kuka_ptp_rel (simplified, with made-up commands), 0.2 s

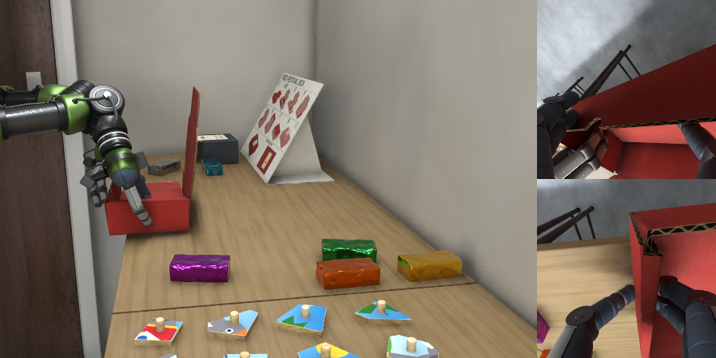R joints -26 -3 96 -44 -96 -60, 482 -135 36, 34 -1 -94, 0 100 -1, 4, tips 0 4 143, 12 25 145, -12 24 145. L joints -29 -12 105 -21 -66 -86, 428 8 39, 17 -51 -84, 66 70 -29, 109, tips 0 64 145, 12 -62 146, -12 -63 146. Torso joints 699. Base. Camera 526 -1176 394, 18 95 -26, 98 -19 0

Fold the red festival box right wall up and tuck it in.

R: PTP_REL {A1 0.07, A2 -0.09, A3 -1.83, A4 0.08, A5 2.08, A6 0.58}
R: GRIP(0.0)
L: GRIP(105.9)
